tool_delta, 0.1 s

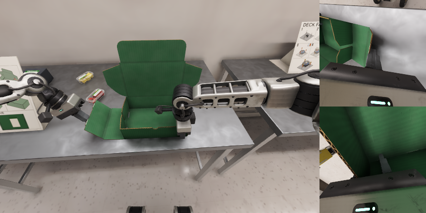R 94 463 274, 12 99 2, 0 -2 100, 36. L -287 419 297, 49 87 -3, -87 49 -1, 0. Base. Head 0 48. Camera 478, 0 74 67, 100 0 0

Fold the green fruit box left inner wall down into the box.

R500498511503500500499 L504494504501499500500 B500500500
